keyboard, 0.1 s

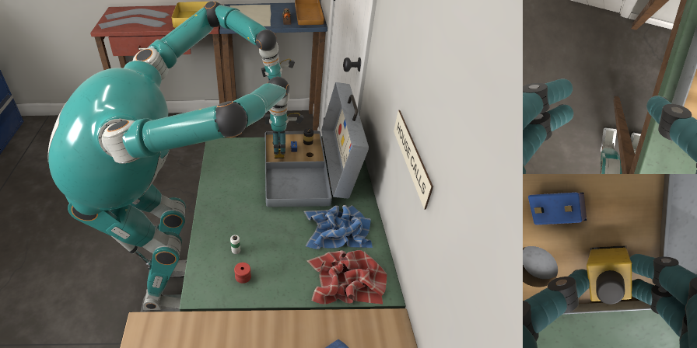R 42 952 1238, 3 100 -1, 0 -1 -100, 29, tips 0 -23 145, 12 23 146, -12 23 147. L 48 887 1474, 20 98 3, 18 0 -98, 60, tips 0 39 145, 12 -38 147, -12 -38 147. Base. Camera 1014, -1 66 75, 100 2 0

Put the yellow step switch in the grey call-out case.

R> f2 x14
